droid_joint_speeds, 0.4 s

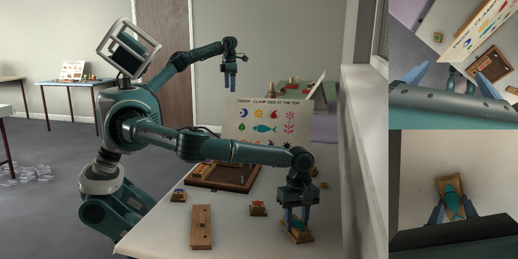R joints 92 57 -106 54 -81 80 -97, 527 -520 26, -1 -1 -100, -100 -6 1, 40. L joints 127 33 -104 72 -63 106 -140, 503 211 324, 0 0 -100, 0 -100 0, 110. Torso joints 259. Base. Camera 145 -1306 580, 11 95 -29, 99 -13 -4

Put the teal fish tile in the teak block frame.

[0.06, 0.01, 0.01, 0.02, -0.01, 0.06, 0.01, 0.74, 0.00, 0.00, 0.00, 0.00, 0.00, 0.00, 0.00, 0.00, 0.000, 0.000, 0.000, 0.000]
